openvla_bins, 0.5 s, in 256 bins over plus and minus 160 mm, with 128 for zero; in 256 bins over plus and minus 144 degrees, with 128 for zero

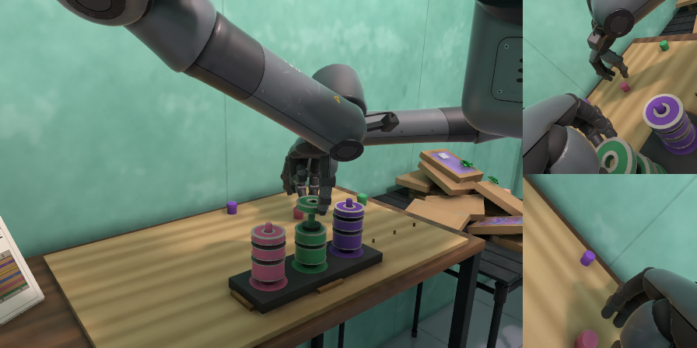R 95 38 1072, 0 95 31, -79 -19 58, 38, tips 17 20 123, 26 74 125, 6 74 124, -13 40 67. L 94 44 794, -1 95 31, 24 30 -92, 49, tips 17 -15 124, 26 -79 125, 6 -81 124, -13 -42 57. Camera 447, 0 -95 -31

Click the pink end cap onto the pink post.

123 155 136 128 128 128 71 128 131 128 127 122 127 128 123 128 128 128 128 128 141 133 128 128 128 90 128 128 128 128 128 128 128 128 128 128 128 128
